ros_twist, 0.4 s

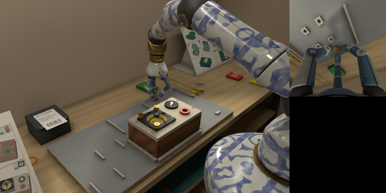R 635 -147 63, -1 0 -100, 85 52 -1, 23, tips 0 -20 147, 17 10 147, -17 10 147. Base. Camera -30 545 584, 64 -60 -49, -68 -73 0

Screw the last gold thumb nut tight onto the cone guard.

twist: {linear: {x: 0.017, y: -0.022, z: -0.013}, angular: {x: -0.01, y: -0.01, z: 0.33}}
gripper: {position: 0.023}
thumb: {thumb_x: 0.000, thumb_y: 0.000, thumb_z: 0.000}
index: {index_x: 0.000, index_y: 0.000, index_z: 0.000}
middle: {middle_x: 0.000, middle_y: 0.000, middle_z: 0.000}
cmd_vel: {linear: {x: 0.000, y: 0.000}, angular: {z: 0.000}}
